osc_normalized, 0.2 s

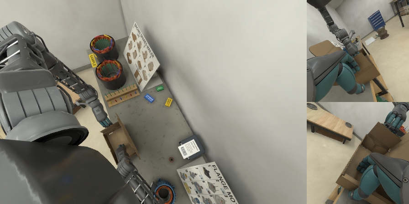R 25 140 22, -2 -13 -99, 7 99 -13, 65, tips 15 6 124, 20 86 125, 4 85 125, -12 82 121. L 46 372 99, 0 -28 -96, 5 96 -28, 42, tips 15 -18 124, 21 -75 125, 4 -75 125, -13 -75 122. Base. Head 55 69. Camera 192 46 931, 21 30 -93, 82 -57 0

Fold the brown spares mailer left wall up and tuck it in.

[0.000, 0.000, 0.000, 0.000, 0.000, 0.000, -0.32, -0.002, -0.016, -0.005, 0.000, 0.000, 0.000, 0.000, 0.000, 0.000, 0.000, 0.000, 0.000, 0.004, -0.181, 0.000, 0.014, 0.001, -0.010, 0.13, 0.000, 0.000, 0.000, 0.000, 0.000, 0.000, 0.000, 0.000, 0.000, 0.000, 0.000, 0.000, 0.000, 0.000, 0.000, 0.000, 0.000]
